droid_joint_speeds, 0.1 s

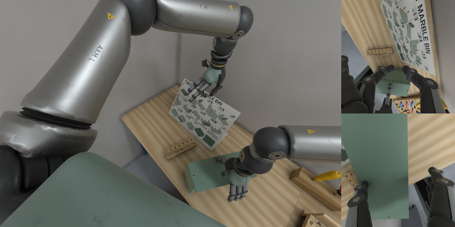R joints 102 28 -119 135 -66 -9 -26, 341 -126 192, 2 0 -100, -79 -61 -2, 126, tips 0 -78 144, 23 74 147, 0 74 146, -23 74 147. L joints 118 7 -121 72 -74 35 -75, 613 64 370, -1 0 -100, 67 -74 -1, 16, tips 0 18 145, 23 -102 129, 0 -16 147, -23 -102 129. Torso joints 853. Base. Camera 123 32 775, 58 28 -77, 43 -90 0

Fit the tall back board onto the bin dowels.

[-0.07, -0.01, -0.04, -0.04, 0.02, -0.08, -0.04, 0.04, 0.000, 0.000, 0.000, 0.000, 0.000, 0.000, 0.000, 0.000, 0.000, 0.000, 0.000, 0.000, 0.00, -0.01, -0.01, -0.02, 0.00, 0.01, -0.01, 0.87, 0.000, 0.000, 0.000, 0.000, 0.000, 0.000, 0.000, 0.000, 0.000, 0.000, 0.000, 0.000, -0.001, 0.000, 0.000, 0.00]
